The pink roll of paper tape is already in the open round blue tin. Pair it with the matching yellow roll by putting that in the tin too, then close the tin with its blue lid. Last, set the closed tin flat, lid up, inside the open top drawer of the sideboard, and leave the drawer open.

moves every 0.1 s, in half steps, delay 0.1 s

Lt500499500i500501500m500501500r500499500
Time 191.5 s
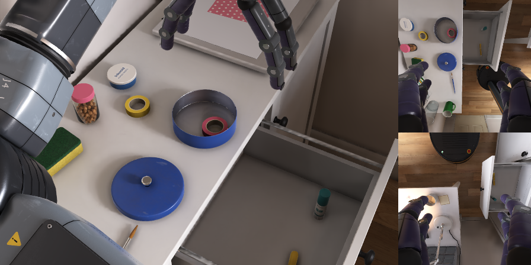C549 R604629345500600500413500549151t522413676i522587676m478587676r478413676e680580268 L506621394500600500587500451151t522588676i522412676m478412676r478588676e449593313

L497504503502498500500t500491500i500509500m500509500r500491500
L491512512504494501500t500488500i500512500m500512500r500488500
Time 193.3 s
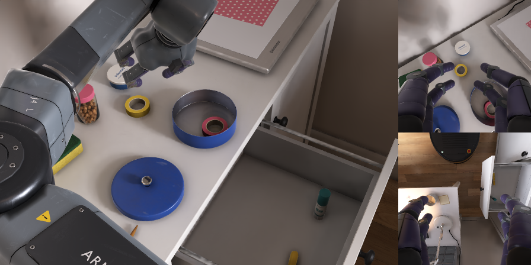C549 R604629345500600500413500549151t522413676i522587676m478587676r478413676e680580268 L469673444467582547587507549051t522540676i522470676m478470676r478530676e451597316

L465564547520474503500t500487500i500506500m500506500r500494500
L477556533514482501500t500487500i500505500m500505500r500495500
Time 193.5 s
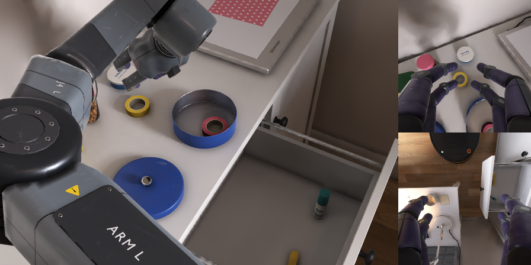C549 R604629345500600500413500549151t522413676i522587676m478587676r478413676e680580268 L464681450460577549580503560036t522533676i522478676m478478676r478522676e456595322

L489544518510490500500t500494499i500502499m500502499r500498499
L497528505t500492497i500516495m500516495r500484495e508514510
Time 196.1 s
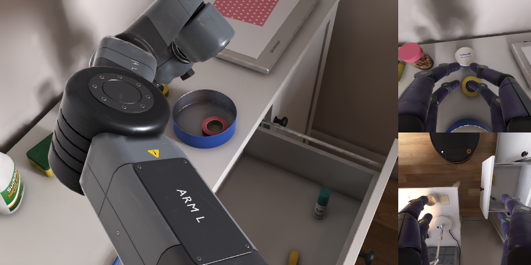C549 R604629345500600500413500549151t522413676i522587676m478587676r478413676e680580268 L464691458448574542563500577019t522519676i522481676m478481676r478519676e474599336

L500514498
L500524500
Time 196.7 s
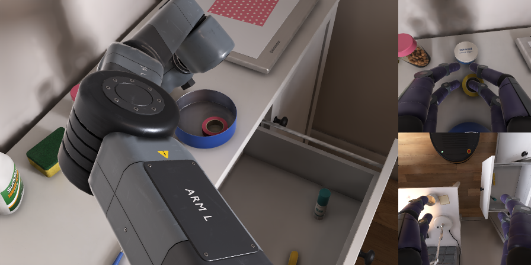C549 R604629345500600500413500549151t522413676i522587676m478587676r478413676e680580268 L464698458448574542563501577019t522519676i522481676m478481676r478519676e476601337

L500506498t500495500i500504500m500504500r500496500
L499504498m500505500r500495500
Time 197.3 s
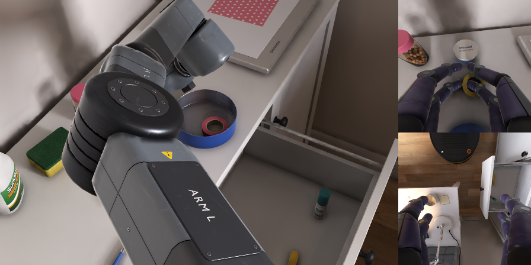C549 R604629344500600500413500549151t522413676i522587676m478587676r478413676e680580268 L465699458448574542563500577006t522512676i522487676m478486676r478514676e476602338

Lt500495500i500505500m500501500r500499500
Li500505500
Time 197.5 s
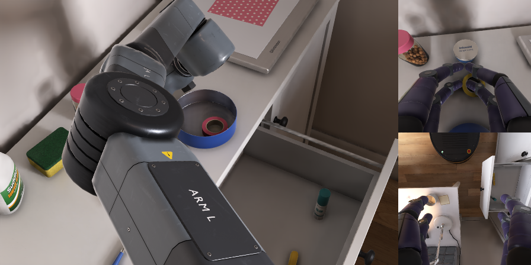C549 R604629344500600500413500549151t522413676i522587676m478587676r478413676e680580268 L465699458448574542563500577000t522509676i522489676m478487677r478512677e476602338

Lt500499500i500502500m500503499r500498499
Lt500496498i500505497m500508497r500492497
L500496500t500497498i500504498m500507498r500493498
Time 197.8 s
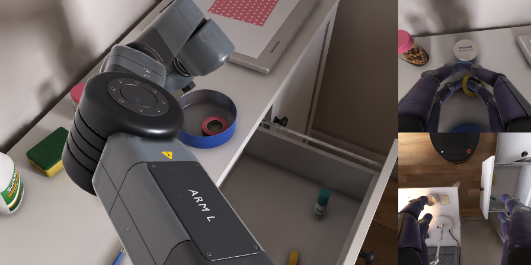C549 R604629344500600500413500549151t522413676i522587676m478587676r478413676e680580268 L465699458448574542563500577000t522507677i522491676m478487677r478513676e476602338

L500484500
L502464499m500506498
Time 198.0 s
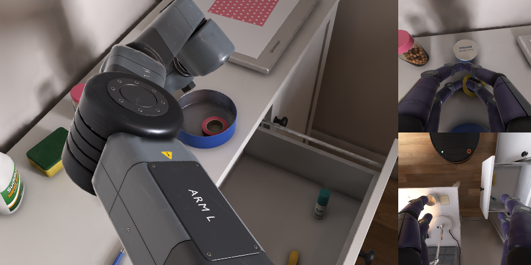C549 R604629345500600500413500549151t522413676i522587676m478587676r478413676e680580268 L465699458448574542563500577000t522507676i522491676m478488676r478512676e476602338

L507450496
L524450487500496500500
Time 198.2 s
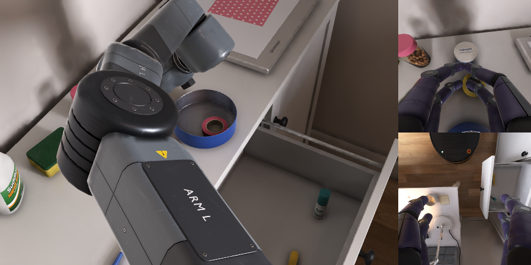C549 R604630345500600500413500549151t522413676i522587676m478587676r478413676e680580268 L465696458448574542563500577000t522507676i522491676m478488677r478512677e475601337

L536456478500492500500
L555470469500490500500
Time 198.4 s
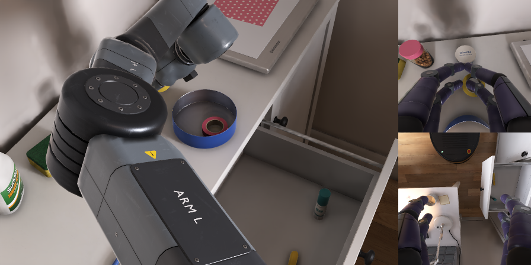C549 R604629344500600500413500549151t522413676i522587676m478587676r478413676e680580268 L467690456448574542562500578000t522507676i522491676m478488677r478512677e473598336

L567484461500488500500
L575492455500486500500e516486512
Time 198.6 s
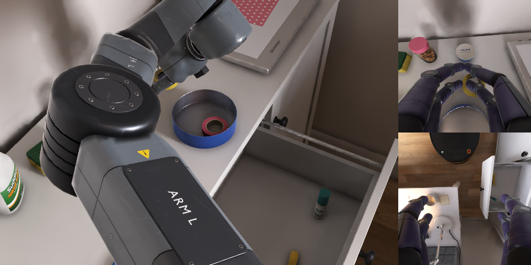C549 R604629345500600500413500549151t522413676i522587676m478587676r478413676e680580268 L473686453447574540560500580000t522507676i522491676m478488677r478512677e472597335

L575494455500486502500
L566500461498488501500
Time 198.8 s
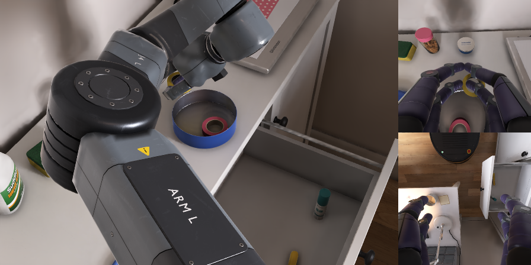C549 R604629345500600500413500549151t522413676i522587676m478587676r478413676e680580268 L481685448445574538556499583000t522507676i522491676m478488677r478512677e472595335

L551506470498490500500
L530508481500492500500
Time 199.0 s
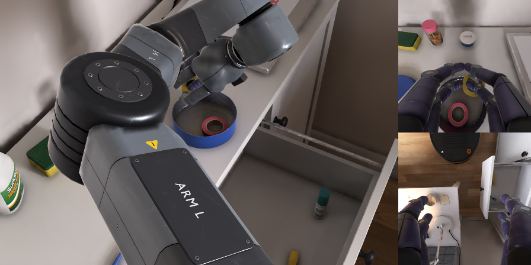C549 R604629345500600500413500549151t522413676i522587676m478587676r478413676e680580268 L488685443443574535552500585000t522507676i522491676m478488677r478512677e475594337

L515508491
L505506497
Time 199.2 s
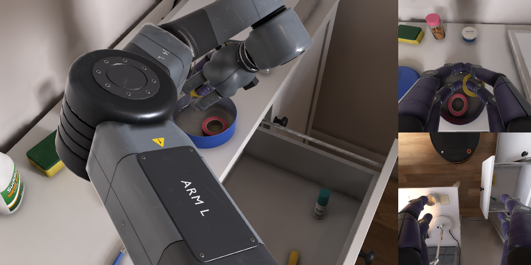C549 R604629345500600500413500549151t522413676i522587676m478587676r478413676e680580268 L492686441442574534550499587000t522507676i522491676m478488677r478512677e476595338

Lt500498499
hold
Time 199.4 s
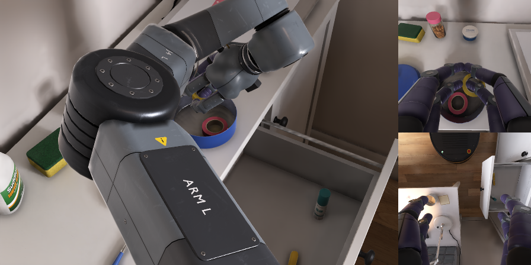C549 R604629345500600500413500549151t522413676i522587676m478587676r478413676e680580268 L492687441442574533549500587000t522507676i522491676m478488677r478512677e476595338

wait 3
L499498498
hold
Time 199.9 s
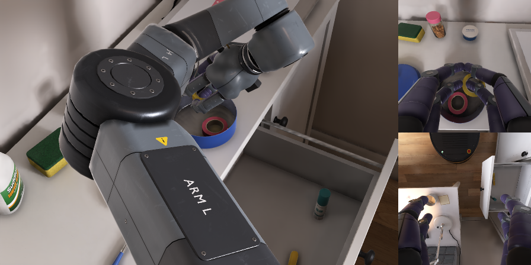C549 R604629345500600500413500549151t522413676i522587676m478587676r478413676e680580268 L492687441442574533549500587000t522507676i522491676m478488677r478512677e477595338

hold
L500500500
hold
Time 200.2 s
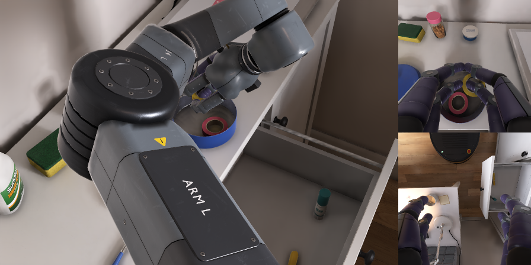C549 R604629345500600500413500549151t522413676i522587676m478587676r478413676e680580268 L492687440442574533549500587000t522507676i522491676m478488677r478512677e476595338

hold
L500508500
L498520500
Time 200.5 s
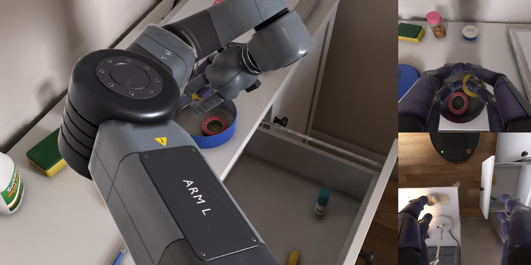C549 R604629345500600500413500549151t522413676i522587676m478587676r478413676e680580268 L492687440442574533549500587000t522507676i522491676m478488677r478512677e476595338

L499534498i500503499
L500542500
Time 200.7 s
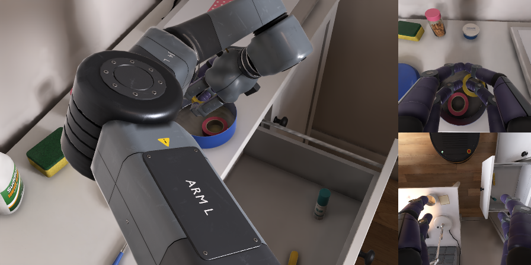C549 R604629345500600500413500549151t522413676i522587676m478587676r478413676e680580268 L492690440442574533549500587000t522507676i522491676m478488677r478512677e477596338

L500540500
L502528499
